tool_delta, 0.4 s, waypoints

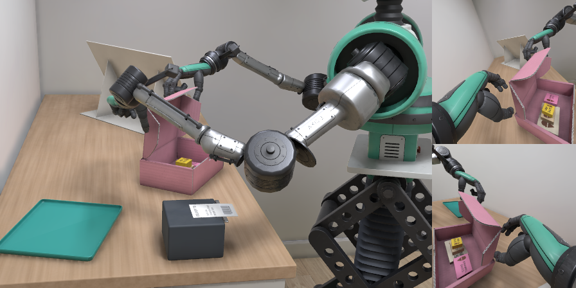R -80 368 1477, -18 86 -47, -90 -35 -28, 47, tips 15 16 124, 24 78 126, 6 78 125, -10 40 67, -21 39 60. L -166 364 1257, 19 86 48, 47 35 -81, 47, tips 15 -16 124, 24 -78 126, 6 -78 126, -10 -40 66, -21 -40 59. Base. Camera 1403, 1 31 95, 100 -5 0

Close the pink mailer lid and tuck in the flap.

R523508514499500500500t500500500i500500500m500499500r500501499l500500499 L524491515501500500499t500500500r500500500l500500500 B500500500
